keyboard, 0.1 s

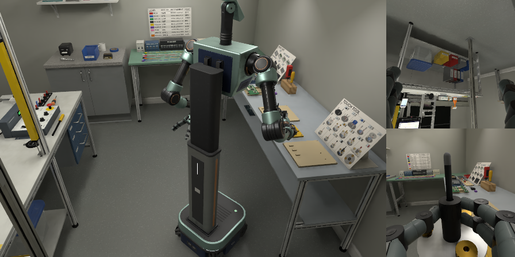R 540 890 1571, -3 1 100, 100 -1 3, 21, tips 0 -20 145, 12 19 146, -12 18 146. L -101 1083 1635, -59 65 -48, 63 0 -78, 126, tips 0 75 145, 12 -74 147, -12 -74 147. Base. Camera 1964, 0 54 84, 100 1 0

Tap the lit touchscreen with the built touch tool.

R> w1 x15 L> w1 B -3 -2 -0.6
